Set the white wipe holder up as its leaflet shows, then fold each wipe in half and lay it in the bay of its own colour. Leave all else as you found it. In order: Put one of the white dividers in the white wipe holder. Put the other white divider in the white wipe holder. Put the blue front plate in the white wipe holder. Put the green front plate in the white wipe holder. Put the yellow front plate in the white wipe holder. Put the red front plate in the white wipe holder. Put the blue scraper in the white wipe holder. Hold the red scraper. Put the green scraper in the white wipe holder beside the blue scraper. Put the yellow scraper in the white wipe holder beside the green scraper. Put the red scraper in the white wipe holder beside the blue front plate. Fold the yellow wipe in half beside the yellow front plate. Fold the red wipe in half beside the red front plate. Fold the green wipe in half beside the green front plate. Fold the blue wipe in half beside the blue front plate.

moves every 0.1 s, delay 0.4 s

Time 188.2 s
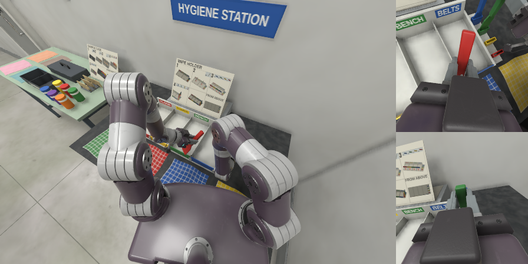C554 R560651352548500588588500452023e527584310 L499660350565569532544500410023e462552316

R500504499
R500505499
R500499499500500500500
hold
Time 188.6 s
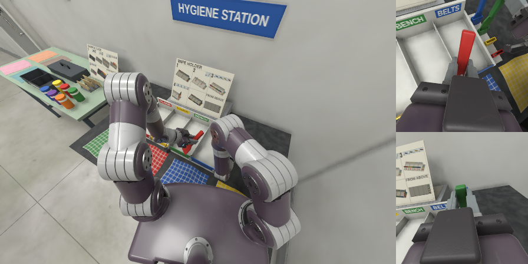C554 R559651352548500588588500452023e526584310 L499660350565569532544500410023e462552316

hold
hold
hold
hold
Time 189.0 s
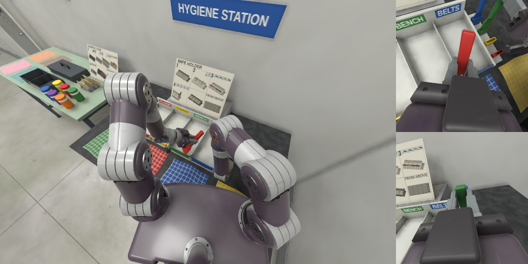C554 R559652352548500588588499452023e526585310 L499660350565569532544500410023e462552316

R500499499501500501500
R500500499
hold
hold
R500501500
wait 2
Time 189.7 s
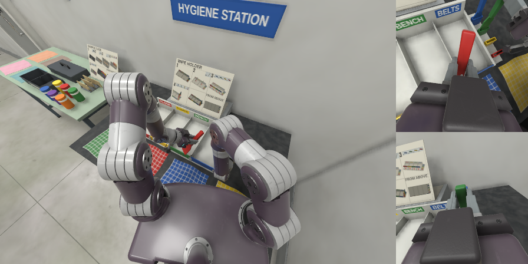C554 R559652352548499588588500452023e526585310 L499660350565569532544500410023e461552316

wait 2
R500500499
hold
R501499498
R501501498
R501503498
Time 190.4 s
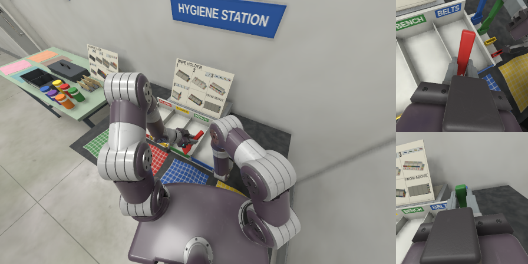C554 R559652352548499588588499452023e526585310 L499660350565569532544500410023e462552316

R501504499
R500504499
R500505499
R500505499
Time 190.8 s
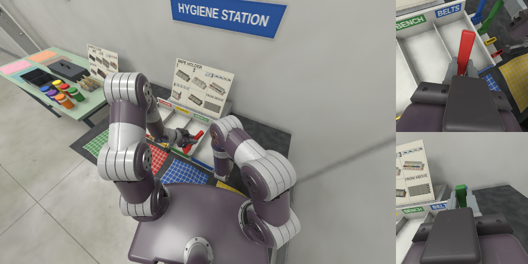C554 R559652352548499588588500452023e526585310 L499660350565569532544500410023e461552316

R501505499
R501505499
R500505499500500500500
R500505499
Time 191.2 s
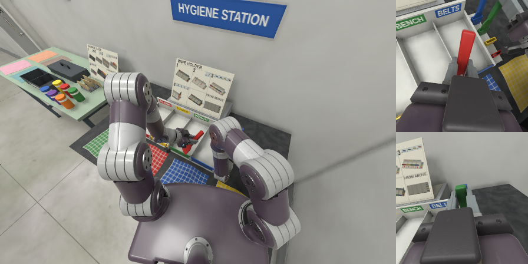C554 R559654352548499588588500452023e525588311 L499660350564569532544500410023e462552316

R500505499
R501504499
R501504499
R500505499
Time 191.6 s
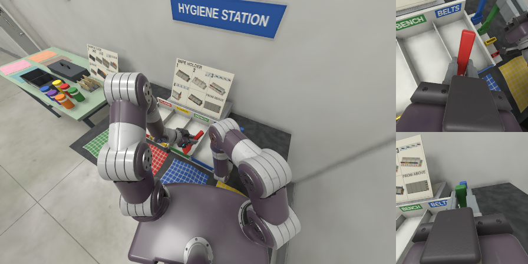C554 R560657352548499588588500452023e525590311 L499660350565569532544500410023e462552316

R500505499
R500505499
R501505499
R500505499
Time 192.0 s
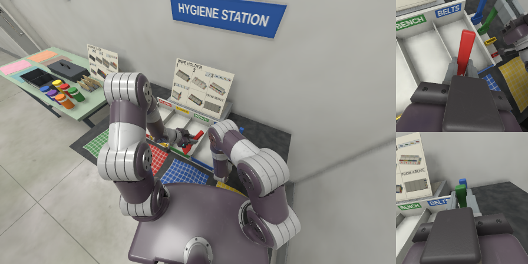C554 R560659352548500588588500452023e525593312 L499660350565569532544500410023e462552316

R500504499
R500505499
R501499499
R501499500
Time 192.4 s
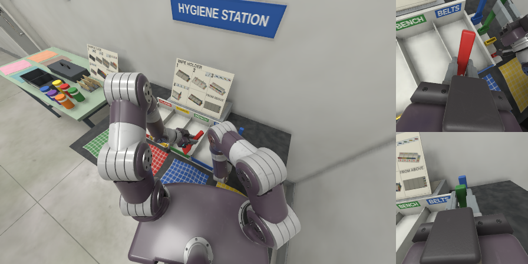C554 R560662352548499588588500452023e525595312 L499660350565569532544500410023e462552316

hold
hold
hold
hold
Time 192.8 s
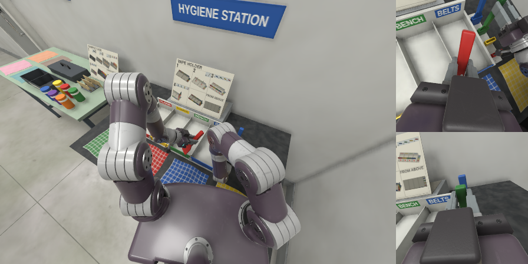C554 R560662352548498588588500452023e525597313 L499660350565569532544500410023e462552316

hold
hold
R500499499500500500512
hold
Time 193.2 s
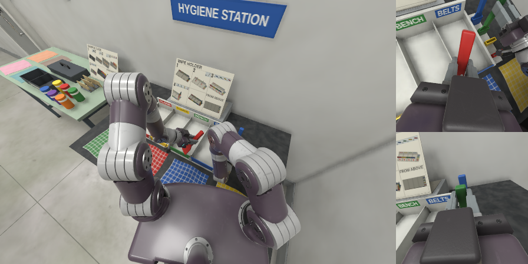C554 R560662352548499588588500452023e525596312 L499660350565569532544500410023e462552316

hold
hold
R500497498500500500513
R500493496
R498488494
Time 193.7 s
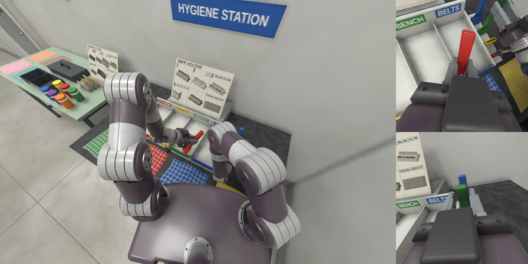C554 R559662352548499588588500452035e525596312 L499660350565569532544500410023e462552316

R497482492
R496478491
R495477490
R496480491
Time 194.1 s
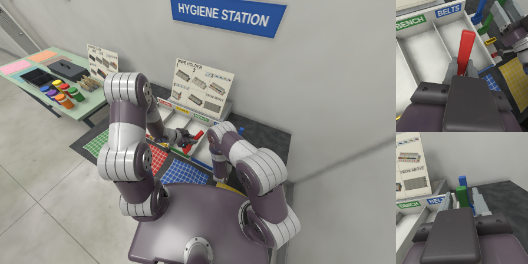C554 R559660351548500588588500452048e524595312 L499660350565569532544500410023e462552316

R497484494
R499490496
R500495498
hold
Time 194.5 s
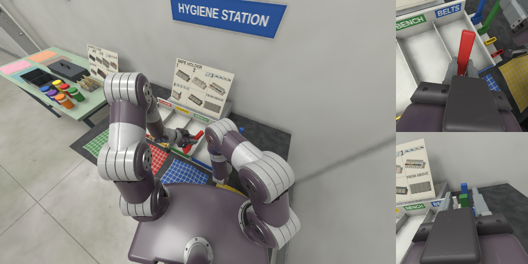C554 R557652347548500588588500452048e522586308 L499660350565569532544500410023e462552316

hold
hold
B497500498
B489502490
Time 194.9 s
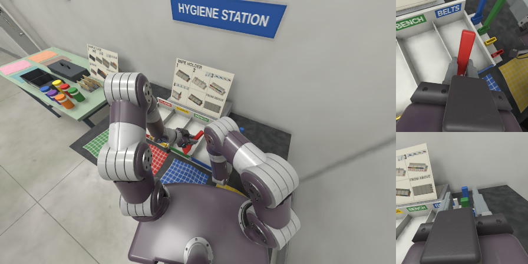C554 R556649346548500588588500452048e521582305 L499660350565569532544500410023e462552316

B475504477
B462507465
B451509456
B443511449
B438512444
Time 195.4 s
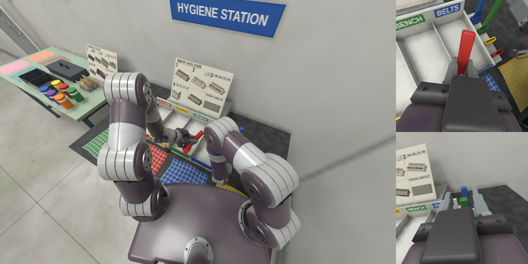C555 R556649346548500588588500452048e521582304 L498660349564570532544500410023e461552314

B438512443
B441511446
B447510452
B457508460
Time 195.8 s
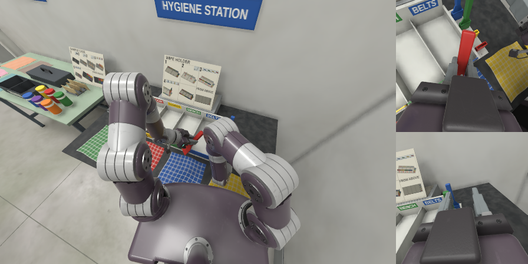C555 R556648345548499588588500452048e521582301 L498660349564569532544500410023e461552312

B469506471
B482503484
hold
hold
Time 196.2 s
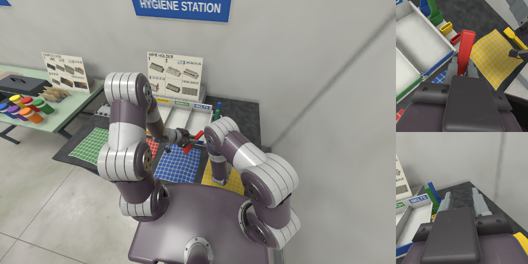C554 R556648347548499588588500452048e521582303 L499660350564569532544500410023e462552315

hold
hold
hold
hold
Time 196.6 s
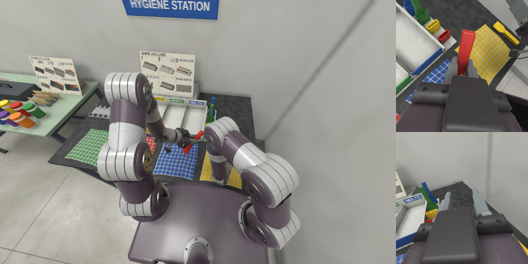C554 R557648347548499588588500452048e522582307 L499659351565569532544500410023e462552317

hold
hold
R506501499499499505500 L500499500
R511502497498499511500 L498499501
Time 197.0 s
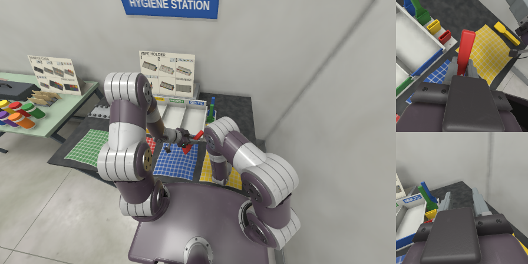C555 R556649346548500588588500452048e521582305 L499660350565569532544500410023e461552315

R514503496498499514500 L496499503500499500500
R514503497498499513500 L494499506500498500500
R513503497498499513500 L492499509500498500500
R513503497498499513500 L490499511500498500500
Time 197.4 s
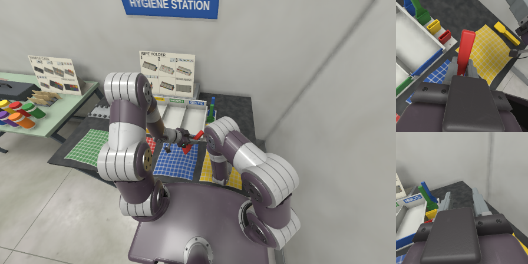C554 R557649346547501588588502453048e522581305 L499660350565569532544500410023e462552316

R512504497498500514500 L488499512501497500500
R512504497498501514500 L487499513501496501500
R512503497497501514500 L486499515500496501500
R512503497497502514500 L486499515500497500500
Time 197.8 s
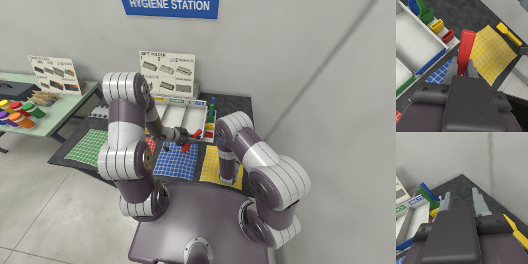C554 R563650346545513589587517454048e530576306 L496660353564569533546500411023e460552317

R511504496498502514500 L485499516500497500500
R510504497498502514500 L484499517500496500500
R510503497497503514500 L484500517500496500500
R511504496497504514500 L484499517501496500500
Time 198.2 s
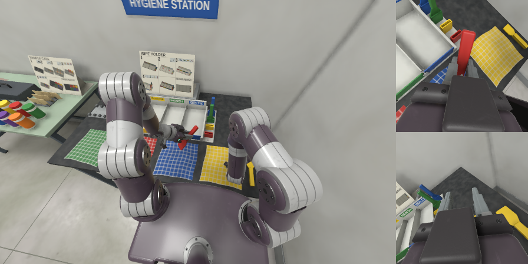C554 R568652345541524588582533453048e540571306 L490660359562570536550500413023e457553318

R510504496497505514500 L485499516501496501500
R509504496497505514500 L485499516500496501500
R509503497497506514500 L486499515500497500500
R509504497497506514500 L486499514500497500500
